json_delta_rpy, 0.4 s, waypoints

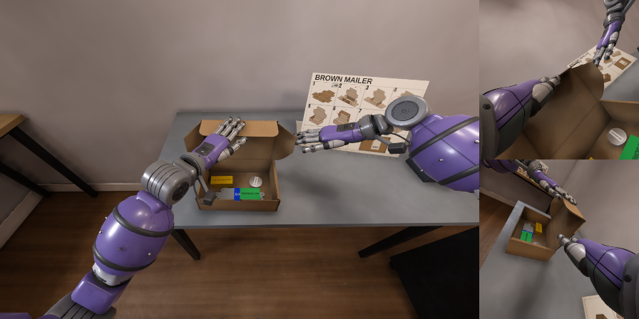R 496 -254 969, 3 6 -100, 45 89 7, 30, tips 56 104 75, 25 144 96, 4 153 102, -17 145 98. L 488 33 987, 49 -27 -83, -72 41 -56, 33, tips 55 -104 74, 27 -147 93, 4 -156 98, -18 -148 93. Base. Head 0 49. Camera 136 0 1371, 66 0 -75, 0 -100 0

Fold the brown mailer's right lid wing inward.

{"right": {"position": {"x": -37.9, "y": 33.8, "z": -9.0}, "rotation": {"roll": 5.1, "pitch": -2.3, "yaw": -8.0}, "thumb": {"thumb_x": -0.8, "thumb_y": 0.5, "thumb_z": -0.7}, "index": {"index_x": 4.0, "index_y": -1.0, "index_z": 1.0}, "middle": {"middle_x": 0.0, "middle_y": 0.1, "middle_z": -0.1}, "ring": {"ring_x": 0.0, "ring_y": 0.1, "ring_z": -0.1}}, "left": {"position": {"x": 0.4, "y": 0.5, "z": -6.2}, "rotation": {"roll": 0.9, "pitch": 1.8, "yaw": 0.0}, "grip": 0.17, "thumb": {"thumb_x": 0.0, "thumb_y": 0.0, "thumb_z": 0.1}, "index": {"index_x": 0.0, "index_y": 7.1, "index_z": 8.3}, "middle": {"middle_x": -0.1, "middle_y": 6.5, "middle_z": 6.7}, "ring": {"ring_x": 0.0, "ring_y": 5.0, "ring_z": 6.0}}, "base": {"forward": 0.1, "left": 0.0, "turn_left": 0.0}}
